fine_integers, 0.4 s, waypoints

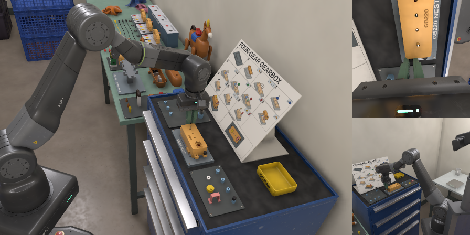R 490 418 53, 0 0 -100, -82 -57 0, 9. Base. Camera 658 -455 771, -20 76 -62, 95 29 6
49045,41763,5266,27837,-14495,-10,859,0,0,0

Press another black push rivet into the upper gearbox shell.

49017,41743,4341,27845,-14499,-10,0,-7,-7,0
